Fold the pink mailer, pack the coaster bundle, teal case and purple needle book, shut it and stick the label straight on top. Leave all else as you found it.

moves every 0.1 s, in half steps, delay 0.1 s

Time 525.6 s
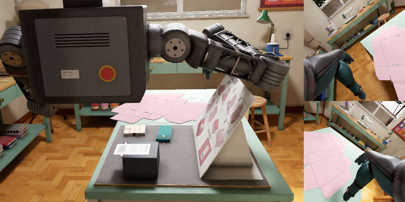C518 R562583599500600499505501600096t515488623i521606624m504606625r487607622e596558494 L431591630500600501495501400096t515512623i521394624m504394625r487393622e390594541

hold
R500496500 L500496500
R500488500e500488500 L500488500e500488500
R500474500e500472500 L500474500e500472500
R500460500e500460500 L500460500e500460500
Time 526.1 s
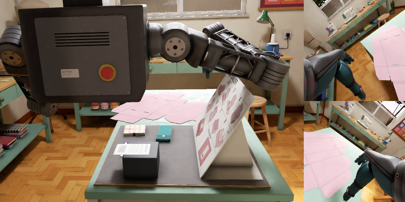C518 R562581599500600499505501600096t515488623i521606624m504606625r487607622e596558495 L431589630500600501495501400096t515512623i521394624m504394625r487393622e390593542

R500452500e502456501 L500452500e501456503
R500448500e501456503 L500448500e501454506
R500452500e501456503 L500452500e501456503
R502458501e500458500 L500456500e500458500
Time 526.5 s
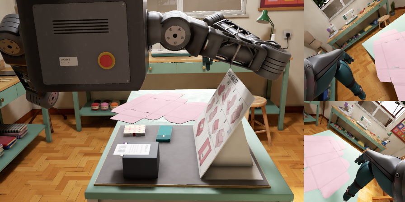C518 R562571599500600499505501600096t515488623i521606624m504606625r487607622e597549495 L431579630500600501495501400096t515512623i521394624m504394625r487393622e390585542

R500460500e500458500 L500458500e500458500
R500458500e500458500 L500458500e500458500
R500458500e500458500 L500460500e501458498
R500456500e500458500 L500458500e500456500
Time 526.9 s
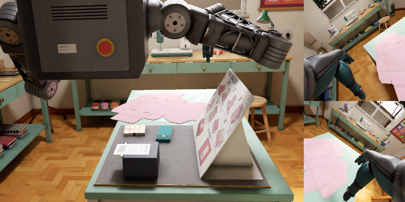C518 R562562599500600499505501600096t515488623i521606624m504606625r487607622e597540495 L431570630500600501495501400096t515512623i521394624m504394625r487393622e390576542

R500456500e500456500 L500456500e500456500
R500458500e500456500 L499458502e500456500
R500458500e500456500 L500458500e501458498
R500458500e500458500 L500458500e500458500
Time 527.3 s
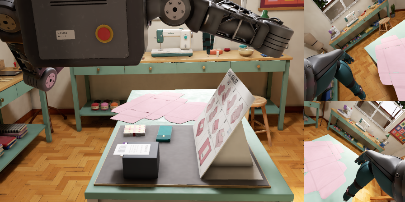C518 R562553599500600499505501600096t515488623i521606624m504606625r487607622e597531495 L431561630500600501495501400096t515512623i521394624m504394625r487393622e390567542

R500458500e500458500 L500458500e500458500
R500462500e500460500 L500460500e498458499
R500468500e499460497 L500468500e499460494
R500480500e499470497 L500480500e499472494
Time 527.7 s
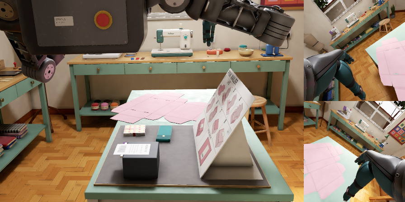C518 R562545599500600499505501600096t515488623i521606624m504606625r487607622e596522495 L431553630500600501495501400096t515512623i521394624m504394625r487393622e390558542

R500492500
hold
hold
hold
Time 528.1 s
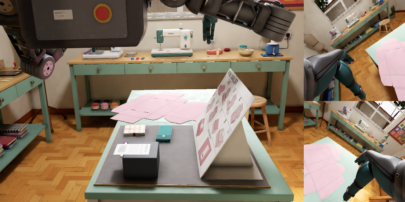C518 R562543599500600499505501600096t515488623i521606624m504606625r487607622e596518494 L431551630500600501495501400096t515512623i521394624m504394625r487393622e390554541

hold
B500501498
B500505489
B500512473
B500521456
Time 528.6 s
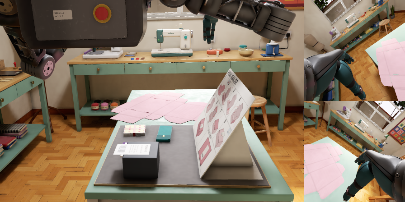C518 R563543598500600499506501600096t515488623i521606624m504606625r487607622e596518493 L432551630500600501494501400096t515512623i521394624m504394625r487393622e390554542

B499528443
B498532434
B496534429
B494533428
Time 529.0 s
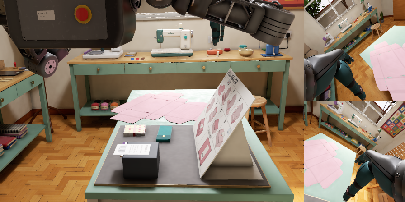C518 R569543581500600500521501598096t515488623i521606624m504606625r487607622e586518472 L445551633500600500479500402096t515512623i521394624m504394625r487393622e390554552

B493531433
B493526443
B494520456
B496512472
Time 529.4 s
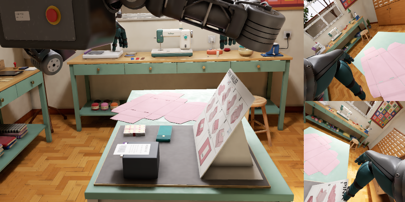C518 R574543556500600500539500592096t515488623i521606624m504606625r487607622e569518446 L461551631500600500461500408096t515512623i521394624m504394625r487393622e392554562

hold
hold
hold
hold
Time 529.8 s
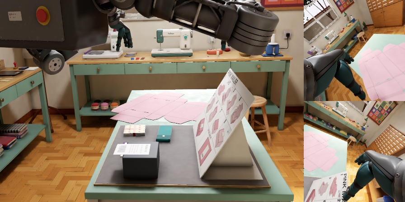C518 R574543549500600500544500590096t515488623i521606624m504606625r487607622e564518440 L465551629500600500456501410096t515512623i521394624m504394625r487393622e393554564

hold
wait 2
L500498500
R500498500e502508504 Le504506505
Re504514505 Le506514509
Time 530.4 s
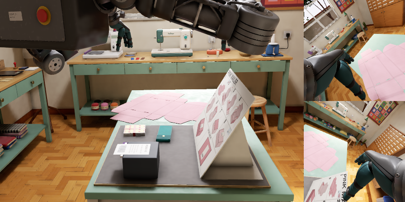C518 R574543549500600499544501590096t515488623i521606624m504606625r487607622e564518440 L465551629500600500456501410096t515512623i521394624m504394625r487393622e393554564

Re506520506 Le510518511
Re506522509 Le512518515
Re506528509 Le514522516
Re507530511 Le516524517
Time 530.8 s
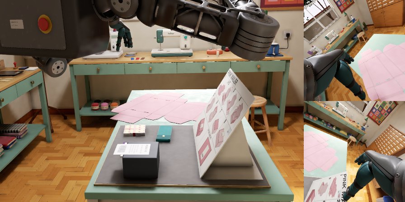C518 R574543549500600499544501590096t515488623i521606624m504606625r487607622e565522441 L465551629500600500456501410096t515512623i521394624m504394625r487393622e395558566

Re506532513 Le516522517
Re506532513 Le514522516
Re506532513 Le514520516
R500500500e506530513 Le512518515
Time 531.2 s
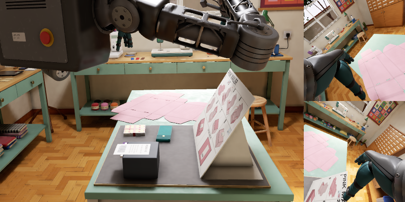C518 R574543549500600500544500590096t515488623i521606624m504606625r487607622e566529443 L465551629500600501456501410096t515512623i521394624m504394625r487393622e398563569

Re504526512 Le510516513
Re504522509 L500500500e510514511
R500502500 Le507510507
hold
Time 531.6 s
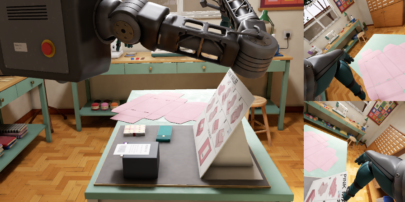C518 R574543549500600500543500590096t515488623i521606624m504606625r487607622e567534446 L465551629500600501456501410096t515512623i521394624m504394625r487393622e400566572

hold
L500502500
hold
hold
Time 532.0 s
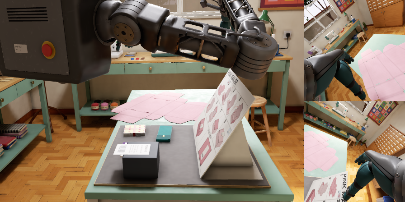C518 R574543549500600499544501590096t515488623i521606624m504606625r487607622e568535446 L465551629500600500456501410096t515512623i521394624m504394625r487393622e400567573

hold
Lt502499500i500499499
Lt527482502i501494497m500494499r500498500
Lt554452492i503477488m500480496r499489496
Lt557424473i504470481m500466487r497475488
Lt527410455i504473479m500466484r496471483
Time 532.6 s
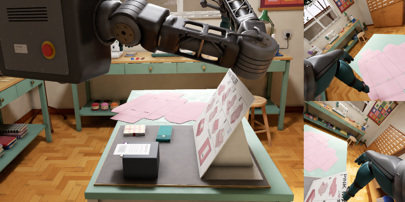C518 R574543549500600500544501590096t515488623i521606624m504606625r487607622e568535446 L465551629500600500456501410095t541496625i522387621m504387624r487390621e400567573

Lt491426457i503485486m500477485
Lt478456473m501489491r498489491
Lt482482490i501495495m501492492r499493493
Lr499494494
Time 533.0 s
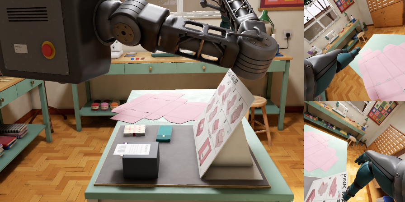C518 R574543549500600500544501590096t515488623i521606624m504606625r487607622e568535446 L465551629500600500456501410031t564402577i526360601m504352607r483361604e400567573

Rt502501500i500501499 Lt496498500r499496495
Rt527518502i501506497m500506499r500502499 Li500499499
Rt554548492i503523488m500519496r499511496 Lr500498497
Rt558576473i504530481m500534487r497525488 Lt499499499r500498497
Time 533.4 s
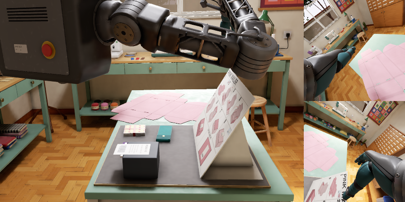C518 R574543549500600500544501590096t521491624i521607624m504607625r487607621e568535446 L465551629500600500456501410030t556397575i527357597m505347602r482357600e400567573

Rt527590455i504527479m500534484r496529483
Rt490574457i503515486m501527482
Rt477544474r498510492
Ri501505495m500507493r499508492
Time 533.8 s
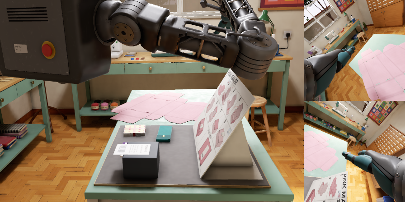C518 R574543549500600499544501590042t575585585i526638602m504646609r484636606e568535446 L465551629500600500456501410029t555396574i527356597m505347602r483358601e400567573

Rt493506497r499507493
R485500509500496500500t496502500i500503497 L502508501500502500500e492502505
R454500533500488500500 L507530504500504500500e470504510
R424500554500482500500t498501500 L511550509500506500500e454504514
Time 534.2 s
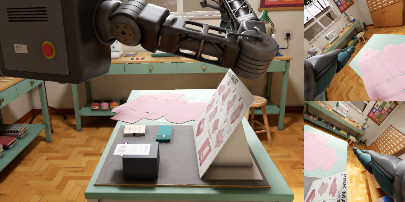C518 R573543550500600500543501590030t557603575i527643597m504653602r483645598e568535447 L466552629500600500456501410029t555396574i527356597m505347602r483358601e400567573

R409498564500480500500 L511558509500508500500e456506506
R407500560500478500500 L512560507500508500500e473512495
R407500556500478500500t501500499 L516560505500508500500
R405500552500478500500 L515560507500510500500
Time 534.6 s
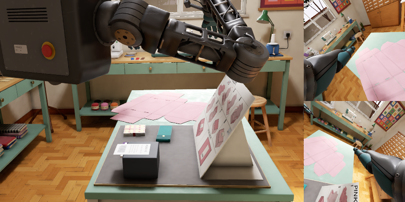C518 R556543561500600499530501595029t556604575i527644597m504653602r482645597e567542463 L468563631500600501451500413029t555396574i527356597m505347602r483358601e392568574

R402500548502478501500 L514558508500510500500
R403504544502478501500t499500500 L512558507499508497500
R407514537500480500500t499500500 L513560506499508497500
R411526530500482500500 L513558506500508500500
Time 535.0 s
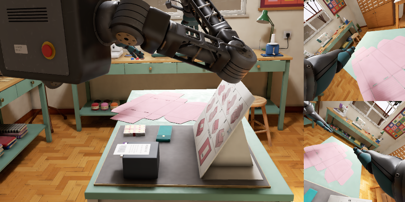C518 R536543571500600500514500599030t556604574i527644597m504653602r482645597e563546479 L471575632500600500446500416029t555396574i527356597m505347602r483358601e390572571

R417544524502482501500 L515558507500508500500
R425560519502484501500 L515558507500508500500
R432576512500486500500 L513560506500508500500
R436584508500488500500 L513558506500510500500
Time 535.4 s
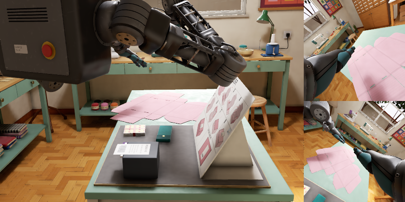C518 R518551576500600500502500600030t555604574i527644597m504653602r482645597e558551486 L474587634500600500441500419029t555396574i527356597m505347602r483358601e389574568

R439590507500488500500 L513558506500508500500
R439590507502488501500 L513558506500508500500
R439590507502486501500 L515558507501508498500e493500503
R440590506500488500500 L515558507501508498500e488492512
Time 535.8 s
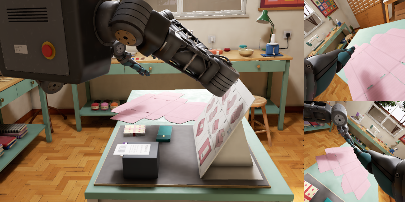C518 R505570578500600500493500600030t555604574i527644597m504653602r482645597e554559485 L477599635500600500436499423029t555396574i527356597m505347602r483358601e390575567

R440590506500490500500 L512558507500506500500e495494509
R439590504500490500500 L512558507500506500500
R439590500500490500500 L516558505
R440590498502494501500 L514554504501504498500e507494504
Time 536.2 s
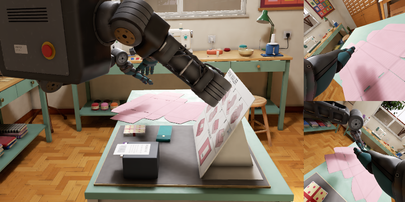C518 R492588578500600500485500599030t555604574i527644597m504653602r482645597e547567484 L479612637500600500432499427029t555396574i527356597m505347602r483358601e389575568

R440590498502496501500 L513554506e503490511
R439590496500496500500 L507552507
R440590494500496500500 L508548502500500500500
R441590492 L506540501
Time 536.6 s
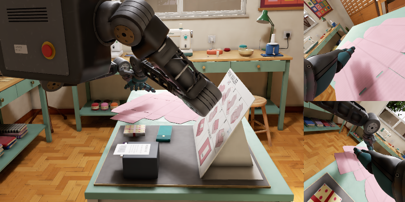C518 R480607578500600500481500598030t555604574i527644597m504653602r482645597e540575483 L482623638500600500431500428029t555396574i527356597m505347602r483358601e391573569

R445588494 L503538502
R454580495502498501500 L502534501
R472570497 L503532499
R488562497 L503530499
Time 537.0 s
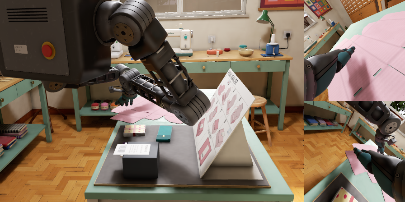C518 R468625576500600500479500598030t555604574i527644597m504653602r482645597e531581481 L483631638500600500431500428029t555396574i527356597m505347602r483358601e393574568

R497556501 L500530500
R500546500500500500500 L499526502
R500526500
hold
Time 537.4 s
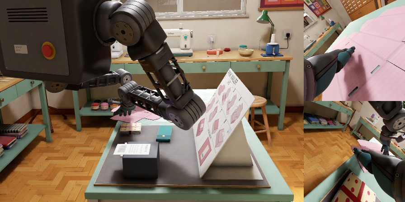C518 R467637576500600500479500598030t555604574i527644597m504653602r482645597e528583480 L483637638500600500431500428029t555396574i527356597m505347602r483358601e395574567

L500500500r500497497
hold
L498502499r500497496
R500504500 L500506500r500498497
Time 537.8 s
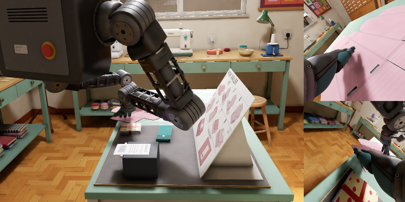C518 R467638576500600500479500598030t555604574i527644597m504653602r482645597e528583480 L483638638500600500431500428029t555396574i527356597m505346602r483356599e395574567

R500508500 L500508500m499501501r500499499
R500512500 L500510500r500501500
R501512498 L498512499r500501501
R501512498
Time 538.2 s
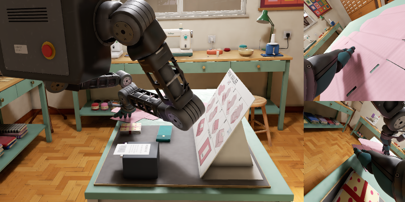C518 R467640576500600500479500598030t555604574i527644597m504654602r482645597e527584480 L483639638501600501431501428030t555396574i527356597m504345600r483354597e395574566

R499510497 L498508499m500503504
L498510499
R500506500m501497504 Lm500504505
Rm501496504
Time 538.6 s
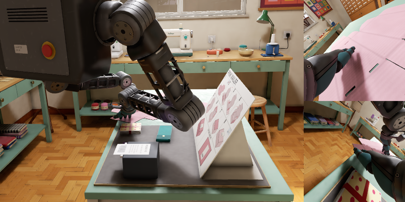C518 R467641576500600502479498598031t555604574i527644597m504656599r482645597e527584479 L483639639501600502431502428030t555396574i527356597m504344599r483355597e395575566

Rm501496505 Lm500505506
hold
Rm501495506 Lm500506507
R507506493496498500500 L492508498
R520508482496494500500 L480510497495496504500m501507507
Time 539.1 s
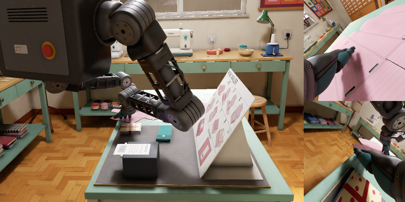C518 R467641576500600502479498598031t555604574i527644597m504655600r482645597e527584479 L484639639502600502431503428030t555396574i527356597m504344599r483355597e395575566

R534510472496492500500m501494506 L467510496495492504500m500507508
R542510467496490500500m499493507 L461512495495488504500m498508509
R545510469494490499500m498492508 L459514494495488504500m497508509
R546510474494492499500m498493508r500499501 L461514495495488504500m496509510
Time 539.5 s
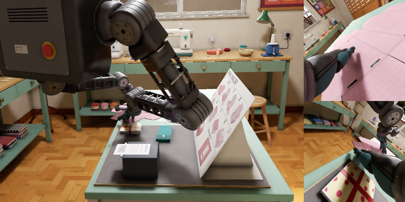C518 R474641572499600502472498596031t555604574i527644596m507656598r482646597e533582475 L479640639502600502434503425031t555396574i527356597m507344598r483355597e391577565

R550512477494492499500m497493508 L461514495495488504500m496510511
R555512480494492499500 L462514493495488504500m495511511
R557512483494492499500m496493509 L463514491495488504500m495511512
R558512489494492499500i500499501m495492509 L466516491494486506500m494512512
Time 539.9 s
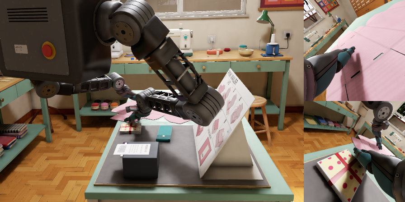C518 R483641569499600503465497594032t555604574i527644596m507656598r483645597e541577471 L473640638502600503439503421030t555396574i527356597m507344599r483355597e386579563

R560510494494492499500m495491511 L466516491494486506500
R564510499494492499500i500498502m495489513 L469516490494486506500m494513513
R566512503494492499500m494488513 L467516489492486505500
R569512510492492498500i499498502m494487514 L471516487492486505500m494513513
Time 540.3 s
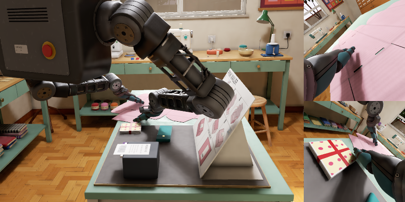C518 R494642570499600503458496591032t555604574i527644596m507657598r483645598e548571470 L468640637502600503446504416030t555396574i527356597m505345599r483355597e382581560

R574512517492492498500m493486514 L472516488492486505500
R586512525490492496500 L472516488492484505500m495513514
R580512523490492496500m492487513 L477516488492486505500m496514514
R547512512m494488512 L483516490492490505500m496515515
